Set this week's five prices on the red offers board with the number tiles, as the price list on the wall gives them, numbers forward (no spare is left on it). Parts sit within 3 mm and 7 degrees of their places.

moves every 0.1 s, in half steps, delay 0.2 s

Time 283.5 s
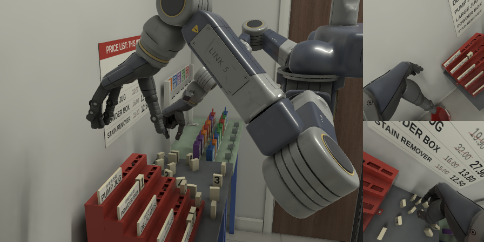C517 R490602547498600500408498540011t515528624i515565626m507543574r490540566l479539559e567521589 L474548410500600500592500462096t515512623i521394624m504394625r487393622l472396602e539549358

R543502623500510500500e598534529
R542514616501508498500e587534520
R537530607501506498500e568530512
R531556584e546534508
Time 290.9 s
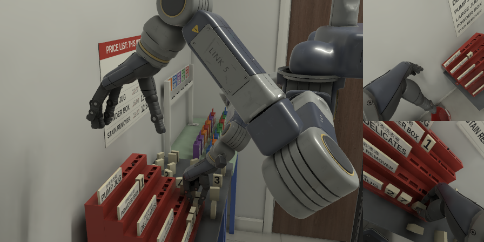C517 R508636495501600500403502523003t515533624i516557626m507544565r490542558l478541552e546573566 L474548410500600500592500461096t515512623i521394624m504394625r487393622l472396602e539549358

Rt500501500i500499500
Rt500499500i500501500
R502500501t500497500i500503500
R502498501t500496500i499504500e496494499
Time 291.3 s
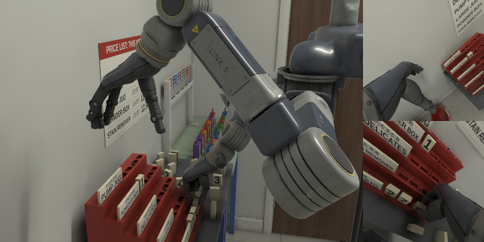C517 R508636495501600500403501523005t515532625i516558626m507544565r490542558l478541552e546573566 L474548410500600500592500462096t515512623i521394624m504394625r487393622l472396602e539549358

R504494501t500495500i499507500m500500502r500499502l500499501e496492500
R504482501t500498500m500498504l500498503e497490503
R504470501499496497500i500503500m500498505r500497504l501498503e499484508
R507464509499478491500t500501500m500499504l501498503e508470529
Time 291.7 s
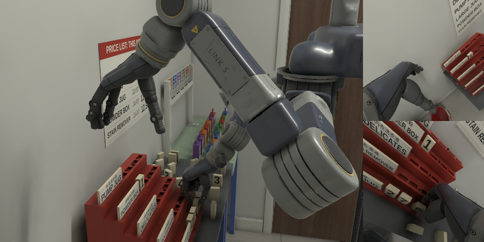C517 R508636495502600500403502523011t515528625i515563626m507544566r490541559l478541553e546572566 L474549410500600500592500461096t515512623i521394624m504394625r487393622l472396602e539549358

R511464520498458484500t500501500m500499503r500498503l501499503e520452553
R518476531499438476500m500500502r500500502l500500502e531438567
R526492538502420473500i500500499m500500502r500500502l500500502e532422560
R531498545504414480500e537426554
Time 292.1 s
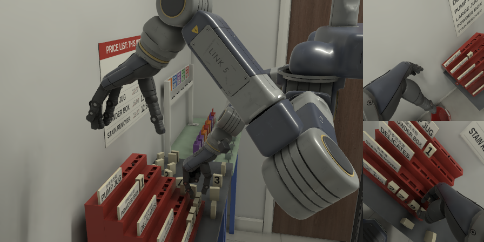C517 R510628499514599502401514494011t515528625i515565626m507542571r490539563l479538557e549562576 L474549410500600500592500462096t515512623i521394624m504394625r487393622l472396602e539549358

R536498551503416488500m500501502r500501501l500500502e547440554
R539500552500418496500r500501501e552454547
R535500547495426502500l500501501e554470541
R531498541491434507500m499501501r500501501
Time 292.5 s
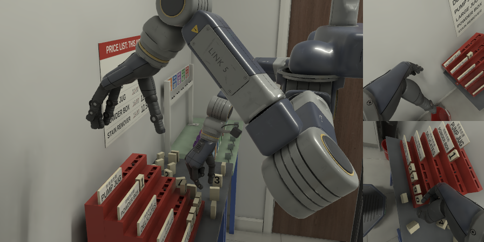C517 R517628508519597514422524443011t515528625i515565625m507543573r490539564l479538559e556550585 L474549410500600500592500461096t515512623i521394624m504394625r487393622l472396602e539549358

R530500538487436510500
R526502536484438509500
R521500532480440507500e573578521
R519500527476444506500e568596508
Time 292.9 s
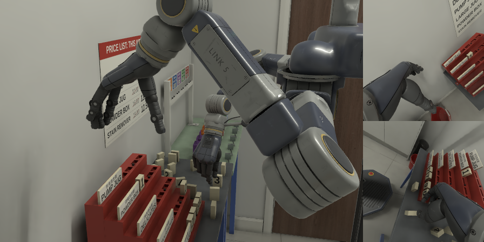C517 R523628517506599513459515410011t515528625i515565625m506544574r490540565l479539559e569547594 L474548410500600500592500462096t515512623i521394624m504394625r487393622l472396602e539549358

R515508517483462504500
R508516507492480503500
R504514501
hold
